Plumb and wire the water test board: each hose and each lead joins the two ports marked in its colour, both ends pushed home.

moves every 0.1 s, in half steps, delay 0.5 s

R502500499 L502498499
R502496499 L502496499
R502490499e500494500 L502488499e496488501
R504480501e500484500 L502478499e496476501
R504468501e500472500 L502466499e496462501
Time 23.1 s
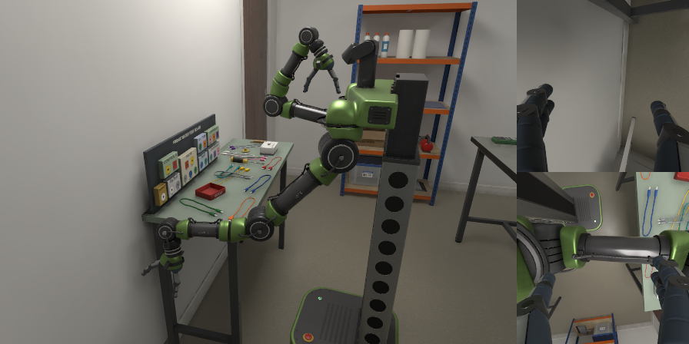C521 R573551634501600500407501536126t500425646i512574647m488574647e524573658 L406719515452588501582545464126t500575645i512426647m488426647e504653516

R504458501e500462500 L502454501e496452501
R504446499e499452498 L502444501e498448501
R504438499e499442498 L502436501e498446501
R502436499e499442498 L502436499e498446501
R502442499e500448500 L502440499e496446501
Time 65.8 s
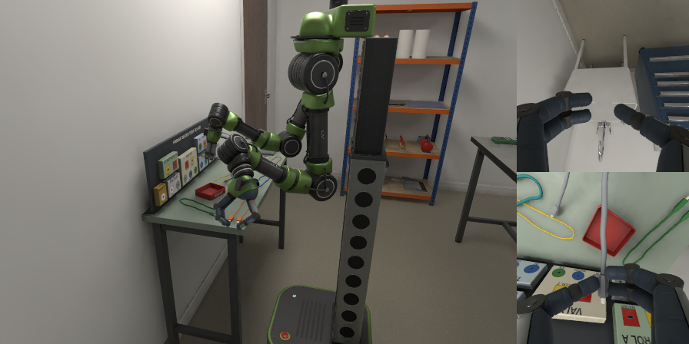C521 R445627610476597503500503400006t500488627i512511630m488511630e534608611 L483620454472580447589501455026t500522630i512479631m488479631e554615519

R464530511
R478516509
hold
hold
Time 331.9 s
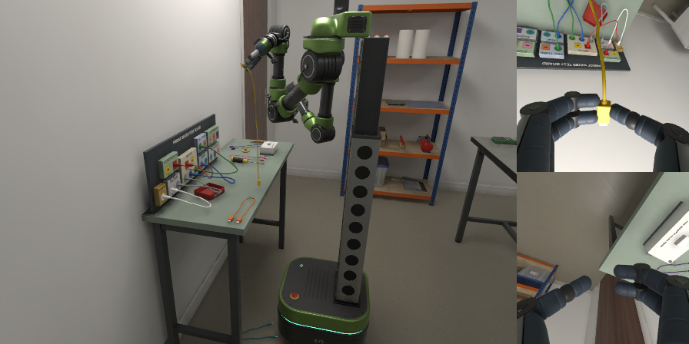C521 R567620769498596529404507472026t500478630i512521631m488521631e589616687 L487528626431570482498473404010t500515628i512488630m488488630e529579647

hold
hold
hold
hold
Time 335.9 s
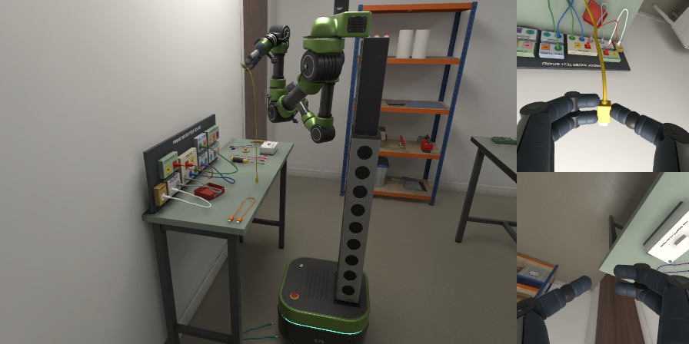C521 R567620769498596529404507472026t500478630i512521631m488521631e589616687 L487528626431570482498473404010t500516629i512488630m488488630e529579647

hold
hold
Lt500490495
hold
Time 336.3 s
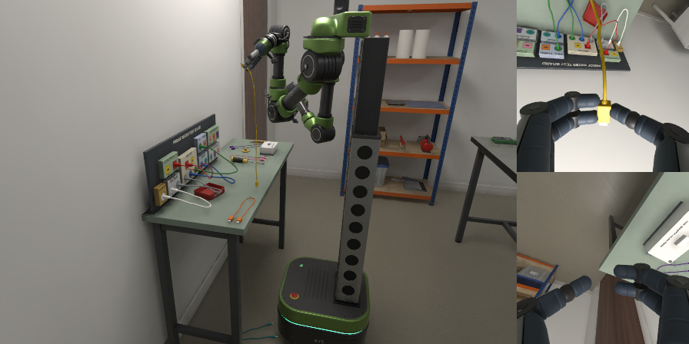C521 R567620769498596529404507472026t500478630i512521631m488521631e589616687 L487528626431570482498473404010t500516629i512488630m488488630e529579647

hold
hold
hold
hold
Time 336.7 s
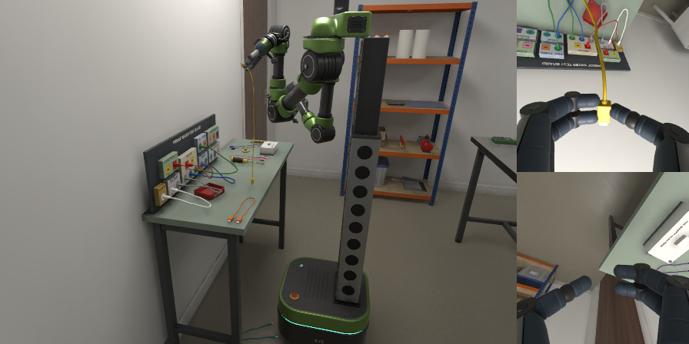C521 R567620769498596529404507472026t500478630i512521631m488521631e589616687 L487528626431570482498473404010t500516629i512488630m488488630e529579647

hold
hold
hold
hold
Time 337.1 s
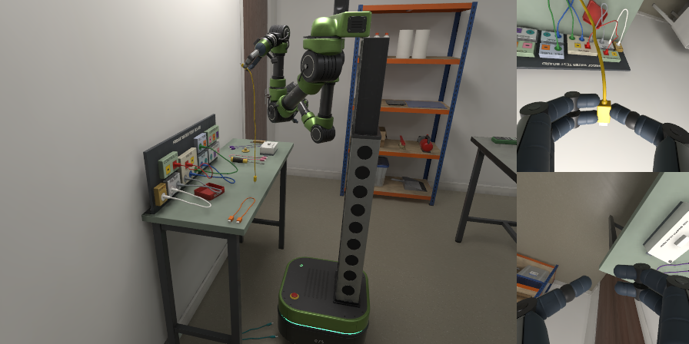C521 R567620769498596529404507472026t500478630i512521631m488521631e589616687 L487528626431570482498473404010t500515629i512488630m488488630e529579647

hold
hold
hold
hold
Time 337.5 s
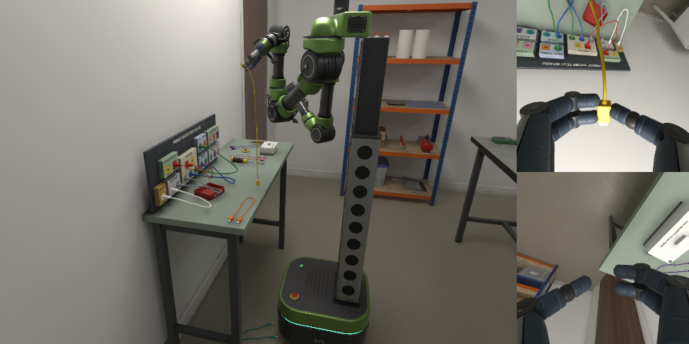C521 R567620769498596529404507472026t500478630i512521631m488521631e589616687 L487528626431570482498473404010t500515629i512488630m488488630e529579647

hold
hold
hold
hold
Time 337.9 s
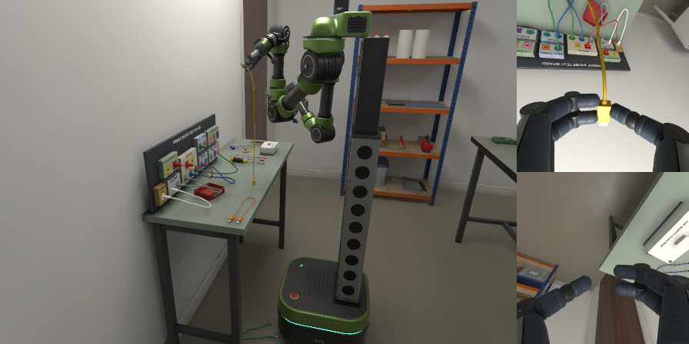C521 R567620769498596529404507472026t500478630i512521631m488521631e589616687 L487528626431570482498473404010t500515629i512488630m488488630e529579647

hold
hold
hold
hold
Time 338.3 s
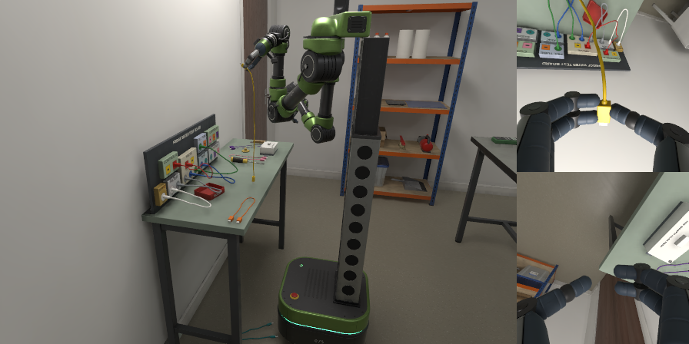C521 R567620769498596529404507472026t500478630i512521631m488521631e589616687 L487528626431570482498473404010t500515629i512488630m488488630e529579647

Lt500490494i500511493m500508496
hold
hold
hold
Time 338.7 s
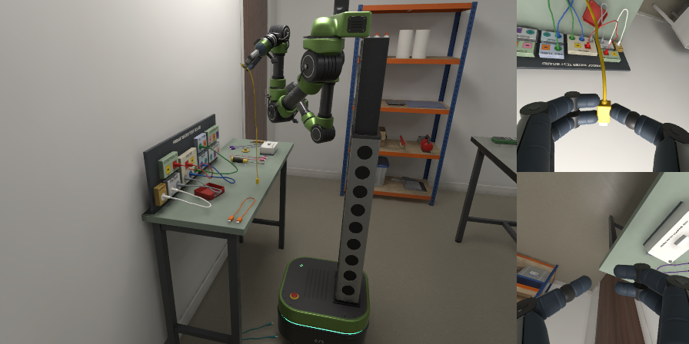C521 R567620769498596529404507472026t500478630i512521631m488521631e589616687 L487528626431570482498473404010t500515629i512488630m488488630e529579647

hold
hold
hold
hold
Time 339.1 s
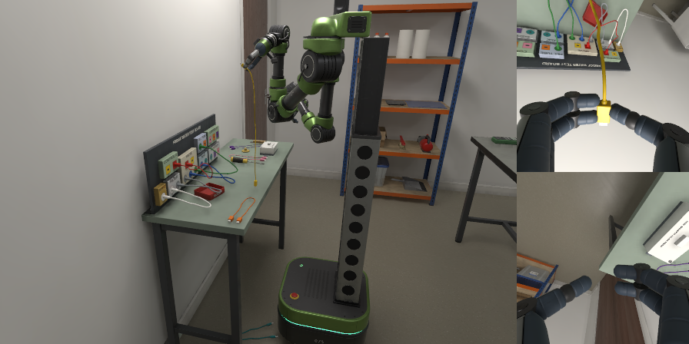C521 R567620769498596529404507472026t500478630i512521631m488521631e589616687 L487528626431570482498473404010t500515629i512488630m488488630e529579647

hold
hold
hold
hold
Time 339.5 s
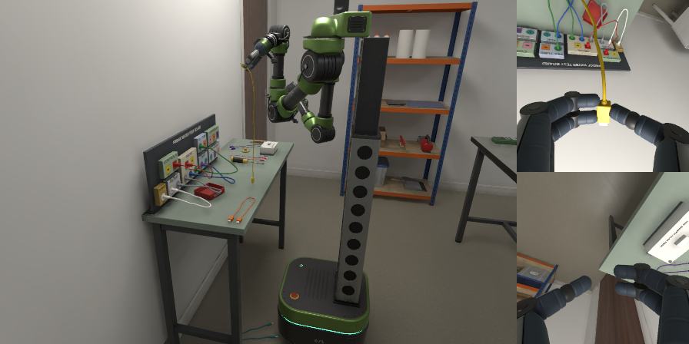C521 R567620769498596529404507472026t500478630i512521631m488521631e589616687 L487528626431570482498473404010t500515629i512488630m488488630e529579647

hold
hold
hold
hold
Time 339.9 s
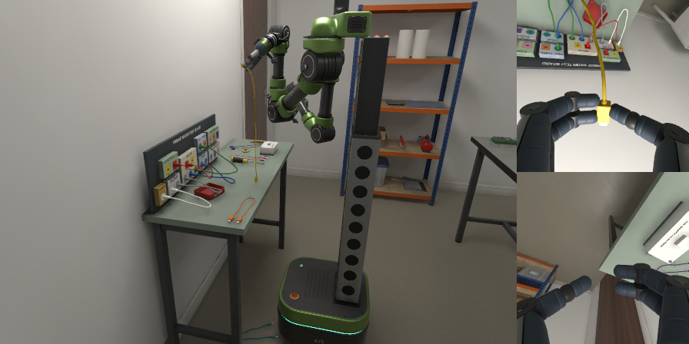C521 R567620769498596529404507472026t500478630i512521631m488521631e589616687 L487528626431570482498473404010t500515629i512488630m488488630e529579647

hold
hold
hold
hold
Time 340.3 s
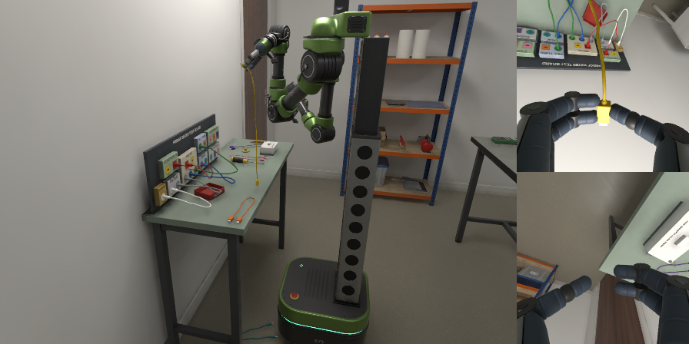C521 R567620769498596529404507472026t500478630i512521631m488521631e589616687 L487528626431570482498473404010t500515629i512488630m488488630e529579647

hold
hold
hold
hold
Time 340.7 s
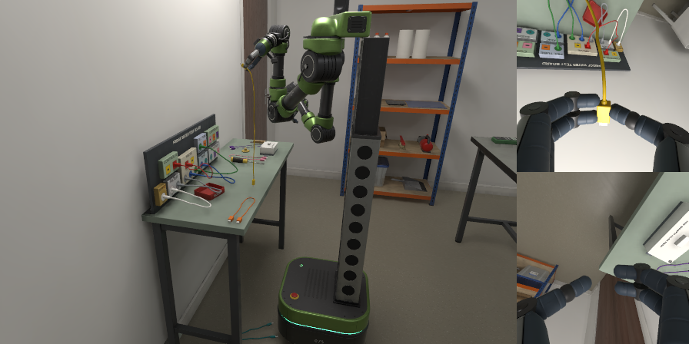C521 R567620769498596529404507472026t500478630i512521631m488521631e589616687 L487528626431570482498473404010t500515629i512488630m488488630e529579647

hold
hold
hold
hold
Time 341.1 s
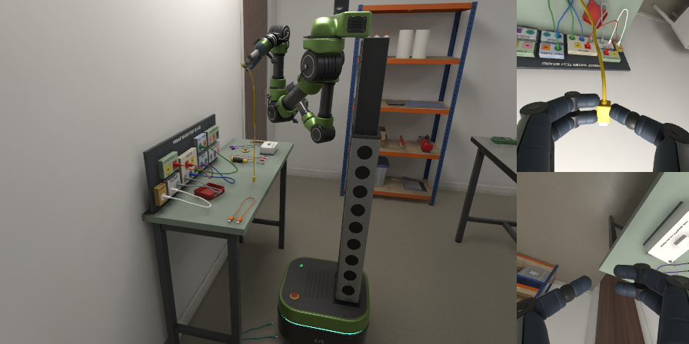C521 R567620769498596529404507472026t500478630i512521631m488521631e589616687 L487528626431570482498473404010t500515629i512488630m488488630e529579647

hold
hold
hold
hold
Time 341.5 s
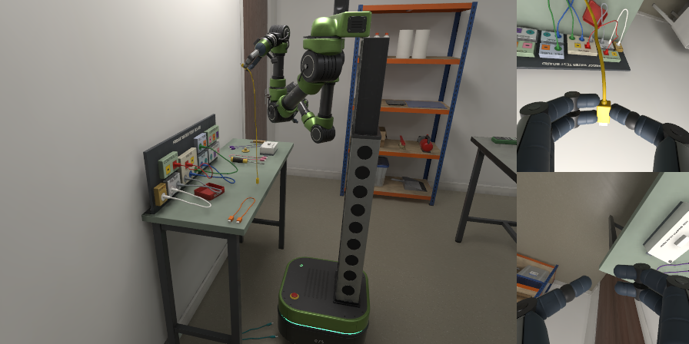C521 R567620769498596529404507472026t500478630i512521631m488521631e589616687 L487528626431570482498473404010t500515629i512488630m488488630e529579647

hold
hold
hold
hold
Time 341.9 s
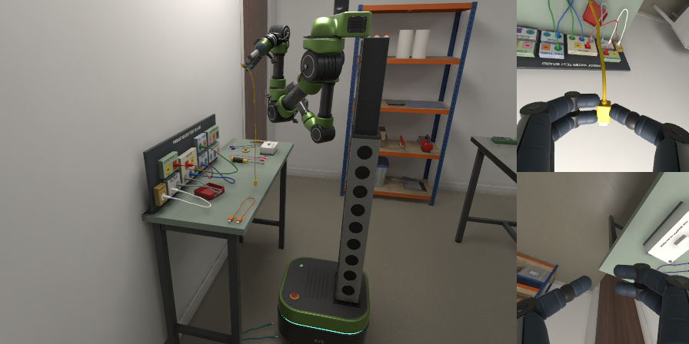C521 R567620769498596529404507472026t500478630i512521631m488521631e589616687 L487528626431570482498473404010t500515629i512488630m488488630e529579647

hold
hold
hold
hold
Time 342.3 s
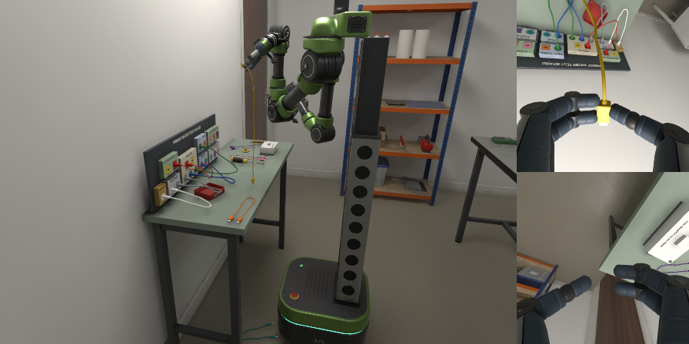C521 R567620769498596529404507472026t500478630i512521631m488521631e589616687 L487528626431570482498473404010t500515629i512488630m488488630e529579647

hold
hold
hold
hold
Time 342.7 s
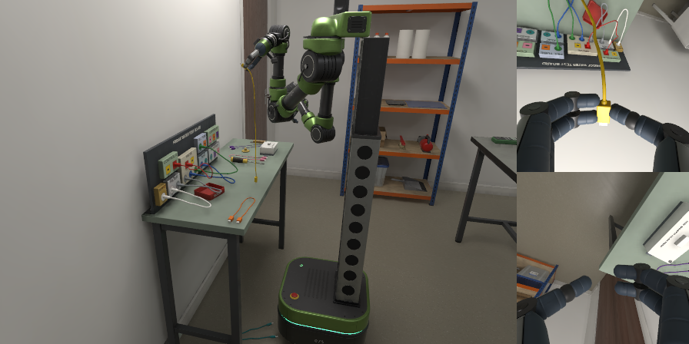C521 R567620769498596529404507472026t500478630i512521631m488521631e589616687 L487528626431570482498473404010t500515629i512488630m488488630e529579647

hold
hold
hold
hold
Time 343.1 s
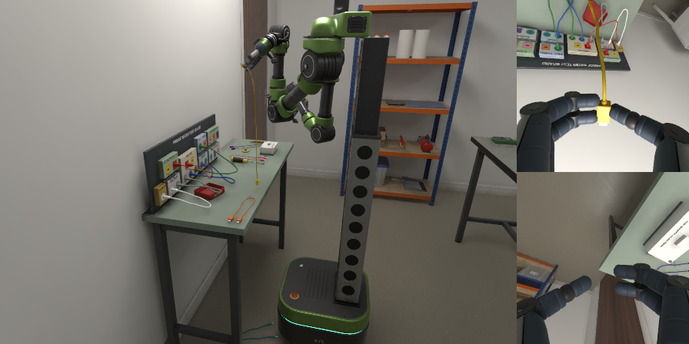C521 R567620769498596529404507472026t500478630i512521631m488521631e589616687 L487528626431570482498473404010t500515629i512488630m488488630e529579647

hold
hold
hold
hold
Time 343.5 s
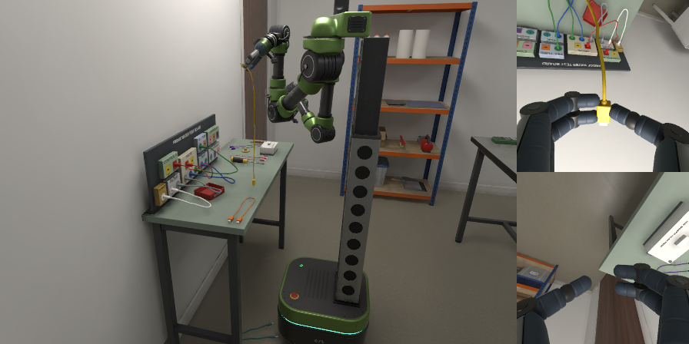C521 R567620769498596529404507472026t500478630i512521631m488521631e589616687 L487528626431570482498473404010t500515629i512488630m488488630e529579647

hold
hold
hold
hold
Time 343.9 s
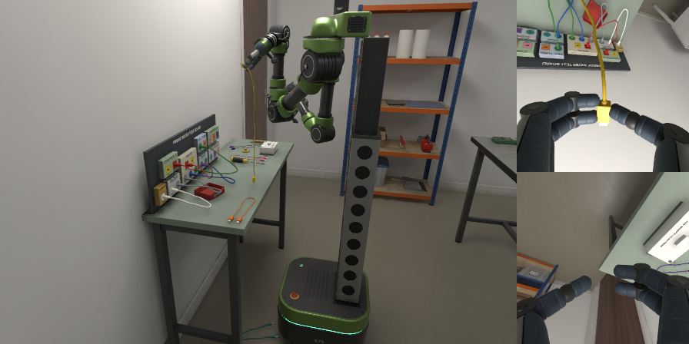C521 R567620769498596529404507472026t500478630i512521631m488521631e589616687 L487528626431570482498473404010t500515629i512488630m488488630e529579647

hold
hold
hold
Lt500491496m500509495
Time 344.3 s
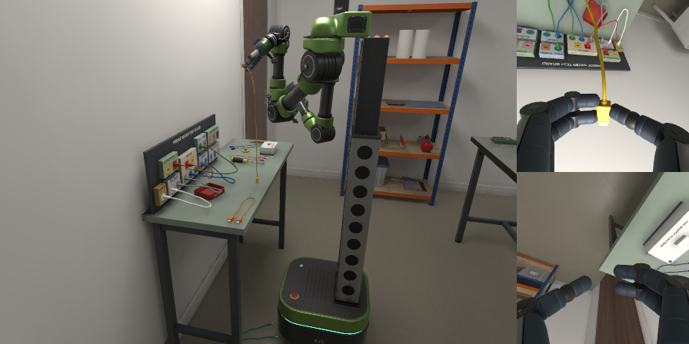C521 R567620769498596529404507472026t500478630i512521631m488521631e589616687 L487528626431570482498473404010t500515629i512488630m488488630e529579647

hold
hold
hold
hold
